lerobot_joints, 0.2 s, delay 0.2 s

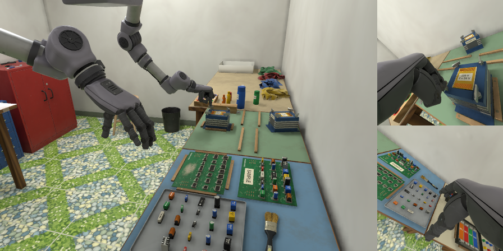R joints -66 53 136 -17 -39 66, 219 -351 1068, 0 0 -100, 100 0 0, 96, tips 15 -12 123, 26 105 124, 5 106 125, -16 106 122, -40 102 103. L joints -35 20 80 -83 -28 131, 265 442 890, 31 17 -93, -71 -61 -35, 0, tips 21 -43 80, 20 -44 123, 5 -44 75, -11 -40 66, -27 -37 60. Torso joints 686. Base. Camera 499 -809 1316, -25 88 -40, 96 27 -2
{"right_j1.pos": -66.3, "right_j2.pos": 53.5, "right_j3.pos": 135.5, "right_j4.pos": -17.2, "right_j5.pos": -39.1, "right_j6.pos": 66.3, "right_grip.pos": 100, "right_thumb_x.pos": 15.0, "right_thumb_y.pos": -12.1, "right_thumb_z.pos": 123.1, "right_index_x.pos": 25.9, "right_index_y.pos": 105.4, "right_index_z.pos": 124.4, "right_middle_x.pos": 5.0, "right_middle_y.pos": 106.3, "right_middle_z.pos": 125.3, "right_ring_x.pos": -16.1, "right_ring_y.pos": 106.2, "right_ring_z.pos": 121.7, "right_little_x.pos": -39.7, "right_little_y.pos": 102.0, "right_little_z.pos": 103.2, "left_j1.pos": -35.5, "left_j2.pos": 20.2, "left_j3.pos": 80.1, "left_j4.pos": -82.5, "left_j5.pos": -27.5, "left_j6.pos": 130.6, "left_grip.pos": 0, "left_thumb_x.pos": 21.1, "left_thumb_y.pos": -43.3, "left_thumb_z.pos": 80.5, "left_index_x.pos": 20.1, "left_index_y.pos": -43.7, "left_index_z.pos": 123.1, "left_middle_x.pos": 5.0, "left_middle_y.pos": -43.7, "left_middle_z.pos": 74.6, "left_ring_x.pos": -11.3, "left_ring_y.pos": -40.2, "left_ring_z.pos": 66.4, "left_little_x.pos": -27.0, "left_little_y.pos": -37.3, "left_little_z.pos": 59.6, "t1.pos": 686.5, "forward.pos": 0.0, "left.pos": 0.0, "turn_left.pos": 0.0}

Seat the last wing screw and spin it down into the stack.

{"right_j1.pos": -66.9, "right_j2.pos": 54.4, "right_j3.pos": 135.6, "right_j4.pos": -18.1, "right_j5.pos": -39.2, "right_j6.pos": 68.0, "right_grip.pos": 100, "right_thumb_x.pos": 15.0, "right_thumb_y.pos": -12.0, "right_thumb_z.pos": 123.1, "right_index_x.pos": 25.9, "right_index_y.pos": 105.4, "right_index_z.pos": 124.4, "right_middle_x.pos": 5.0, "right_middle_y.pos": 106.3, "right_middle_z.pos": 125.3, "right_ring_x.pos": -16.1, "right_ring_y.pos": 106.2, "right_ring_z.pos": 121.8, "right_little_x.pos": -39.7, "right_little_y.pos": 102.0, "right_little_z.pos": 103.2, "left_j1.pos": -35.6, "left_j2.pos": 20.1, "left_j3.pos": 79.8, "left_j4.pos": -81.7, "left_j5.pos": -27.4, "left_j6.pos": 129.7, "left_grip.pos": 0, "left_thumb_x.pos": 21.1, "left_thumb_y.pos": -43.7, "left_thumb_z.pos": 79.9, "left_index_x.pos": 20.1, "left_index_y.pos": -49.4, "left_index_z.pos": 125.0, "left_middle_x.pos": 5.0, "left_middle_y.pos": -43.7, "left_middle_z.pos": 74.5, "left_ring_x.pos": -11.1, "left_ring_y.pos": -39.5, "left_ring_z.pos": 66.8, "left_little_x.pos": -26.9, "left_little_y.pos": -37.4, "left_little_z.pos": 60.0, "t1.pos": 685.3, "forward.pos": 0.0, "left.pos": 0.1, "turn_left.pos": 0.0}
